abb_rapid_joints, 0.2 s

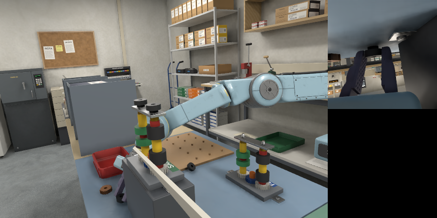R joints 20 81 12 28 6 48 -64, 870 -169 17, 60 22 -77, -33 94 0, 24. Torso joints 534. Camera 981 324 344, -42 -88 -22, -89 45 -8
MoveAbsJ [19.6,80.9,12.5,28.4,6.5,47.9,-64.0], vmax, fine, tool0;
g_MoveTo 24.0;
Set_torso [534.1];

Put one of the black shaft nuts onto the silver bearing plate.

MoveAbsJ [21.4,75.4,13.7,38.6,8.1,42.7,-63.9], vmax, fine, tool0;
g_MoveTo 0.0;
